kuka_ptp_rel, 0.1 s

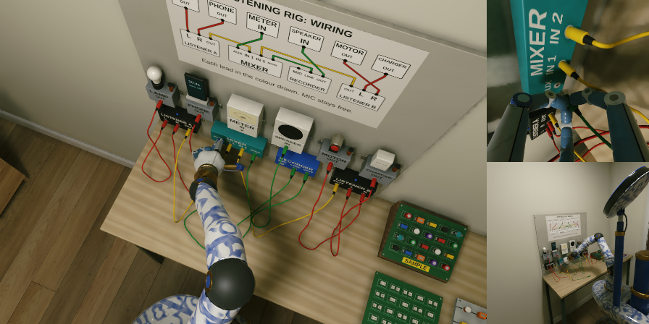R joints 21 34 46 112 59 -19 132, 650 180 111, 73 25 -64, -69 25 -68, 6, tips 0 -8 130, 12 5 133, -11 4 133. Torso joints 461. Base. Camera 199 -93 1282, 35 13 -93, 38 -92 1

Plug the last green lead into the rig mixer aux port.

PTP_REL {A1 0.62, A2 1.01, A3 0.88, A4 -0.02, A5 -1.84, A6 -1.26, A7 1.35}
GRIP(0.0)
SET_index({index_x 1.0, index_y -0.1, index_z 0.0})
SET_middle({middle_x -1.2, middle_y 0.8, middle_z 0.1})
